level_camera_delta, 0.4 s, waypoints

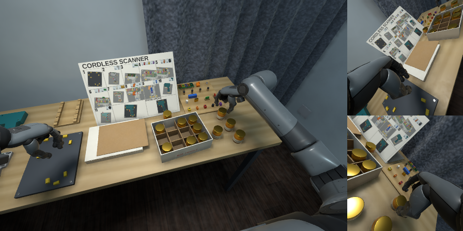R 237 522 530, 0 100 -1, -56 1 83, 30, tips 17 15 123, 26 78 125, 6 44 75, -13 40 67. L -390 447 257, 0 100 -2, -29 -2 -96, 20, tips 16 -29 123, 25 -65 125, 6 -65 125, -13 -40 67. Base. Camera 611, 0 74 67, 100 0 0

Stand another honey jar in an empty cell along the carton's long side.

R510507510501504499499t500499500i500500500m500500499r500500499 L500500500500500500499t500500500i500500500m500500500r500500500 B500500500
